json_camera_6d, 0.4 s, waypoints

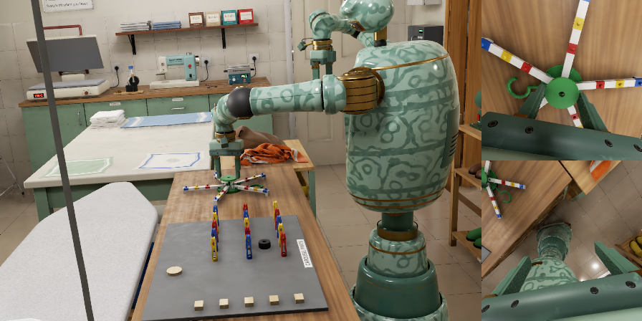R 287 -266 1901, 7 96 27, 48 -26 84, 110. L -42 49 1872, 6 96 26, -96 -1 27, 56. Base. Camera 598, -7 -96 -27
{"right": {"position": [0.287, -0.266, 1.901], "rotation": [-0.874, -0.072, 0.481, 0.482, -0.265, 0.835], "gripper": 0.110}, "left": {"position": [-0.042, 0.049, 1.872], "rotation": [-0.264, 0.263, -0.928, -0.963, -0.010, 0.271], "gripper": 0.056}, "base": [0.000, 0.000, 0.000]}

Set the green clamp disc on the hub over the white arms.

{"right": {"position": [0.287, -0.266, 1.901], "rotation": [-0.874, -0.073, 0.481, 0.482, -0.265, 0.835], "gripper": 0.110}, "left": {"position": [-0.041, 0.062, 1.876], "rotation": [-0.264, 0.263, -0.928, -0.962, -0.010, 0.271], "gripper": 0.047}, "base": [0.000, 0.000, 0.000]}
